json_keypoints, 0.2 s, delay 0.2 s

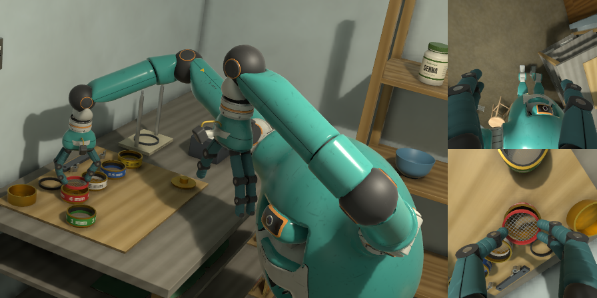R 388 -598 875, -1 -1 -100, 98 -20 0, 47, tips 0 -33 145, 12 32 147, -12 32 147. L 423 121 1205, 0 0 -100, 0 -100 0, 126, tips 0 75 145, 12 -74 147, -12 -74 147. Base. Camera 1132 1057 1774, -55 -74 -39, -83 54 15
{"right": {"points": [388.4, -596.9, 995.2, 354.7, -591.4, 875.3, 420.7, -605.0, 875.1], "thumb": [0.0, -32.5, 145.1], "index": [11.5, 31.8, 146.6], "middle": [-11.5, 32.1, 146.7]}, "left": {"points": [423.2, 120.9, 1324.5, 423.4, 47.7, 1204.6, 423.3, 193.8, 1204.4], "thumb": [0.0, 75.1, 145.4], "index": [11.5, -74.0, 146.6], "middle": [-11.5, -74.0, 146.6]}, "base": [0.0, 0.0, 0.000]}

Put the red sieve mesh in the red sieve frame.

{"right": {"points": [388.5, -597.2, 990.6, 362.1, -593.2, 870.7, 413.6, -603.8, 870.5], "thumb": [0.0, -27.7, 144.3], "index": [11.5, 27.1, 145.9], "middle": [-11.5, 28.2, 146.2]}, "left": {"points": [423.1, 120.7, 1324.6, 423.3, 47.5, 1204.7, 423.2, 193.6, 1204.5]}}
